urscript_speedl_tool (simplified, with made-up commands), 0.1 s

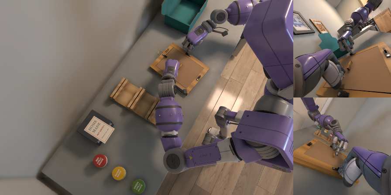R 197 952 612, -35 91 -23, -75 -42 -51, 0, tips 21 44 80, 19 42 122, 6 44 74, -10 40 66. L 121 958 517, 8 89 46, -17 46 -87, 0, tips 21 -44 81, 17 -50 125, 6 -43 74, -10 -40 66. Base. Camera 1806, -2 94 35, 100 2 0

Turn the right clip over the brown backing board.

right: speedl(in_tool([0.022, 0.026, 0.014, 0.00, 0.00, 0.00]), a=5)
right: rq_move(255)
right: set_thumb([0.000, 0.000, 0.000])
right: set_index([0.000, 0.000, 0.000])
right: set_middle([0.000, 0.000, 0.000])
right: set_ring([0.000, 0.000, 0.000])
left: speedl(in_tool([0.000, 0.000, 0.000, 0.00, 0.00, 0.00]), a=5)
left: rq_move(255)
left: set_thumb([0.000, 0.000, 0.000])
left: set_index([0.000, 0.000, 0.000])
left: set_middle([0.000, 0.000, 0.000])
left: set_ring([0.000, 0.000, 0.000])
set_base([0.000, 0.000, 0.00])
